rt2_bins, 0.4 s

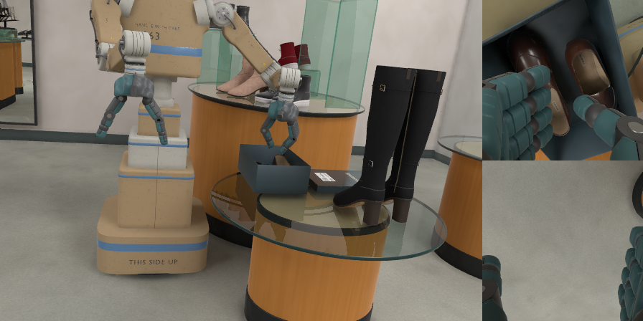R 641 -84 251, 0 0 -100, 0 100 0, 156, tips 0 -96 181, 43 93 184, 14 93 184, -14 93 184, -43 93 184. L 370 468 175, -12 -1 -99, -39 -92 6, 28, tips 0 28 181, 43 -25 183, 14 -25 183, -14 -25 183, -43 -25 183. Camera 1951 -28 548, -94 21 -27, 19 98 9

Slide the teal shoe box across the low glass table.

0 128 128 128 128 128 128 0 128 128 128 128 128 128 128 128 128 128 128 128 128 128 128 143 128 121 141 119 73 210 128 128 128 128 128 128 128 128 128 128 128 128 128 128 128
